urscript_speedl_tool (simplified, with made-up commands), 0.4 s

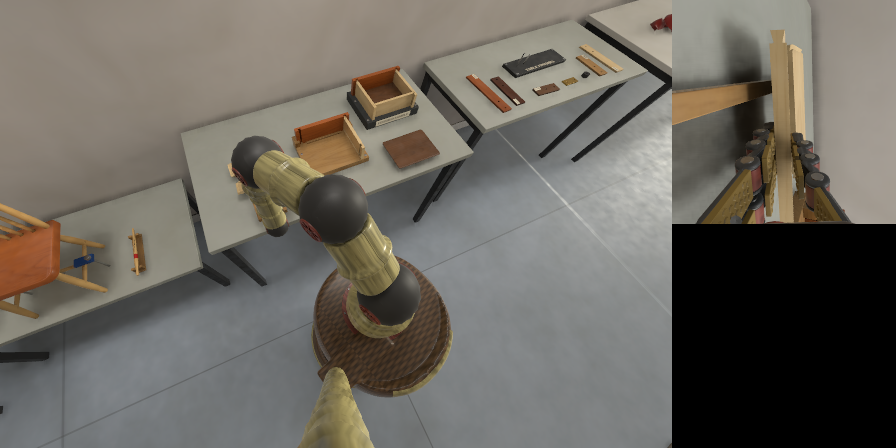R -317 938 642, -39 31 87, -11 -95 29, 14. Base. Camera 989, 0 90 43, 100 -1 0

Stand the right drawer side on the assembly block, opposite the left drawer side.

speedl(in_tool([-0.060, 0.098, -0.025, 0.41, 0.05, 0.44]), a=5)
rq_move(255)
set_base([0.000, 0.000, 0.000])
